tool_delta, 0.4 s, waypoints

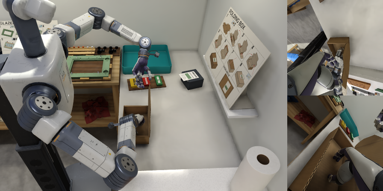R -26 1035 825, 26 97 2, 2 -3 100, 53, tips 15 13 124, 24 81 125, 6 79 125, -10 40 66, -21 39 59. L 19 818 979, 29 21 -94, 60 -80 1, 54, tips 15 -13 124, 23 -82 125, 6 -81 125, -10 -40 66, -21 -39 59. Base. Camera 1854, 1 68 73, 100 -1 0

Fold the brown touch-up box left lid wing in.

R500496512501500500483t500507500i501491500m500500500r499500500l500500500 L502500545499500499501t500499500i500500500r500500499l501500499 B500500500
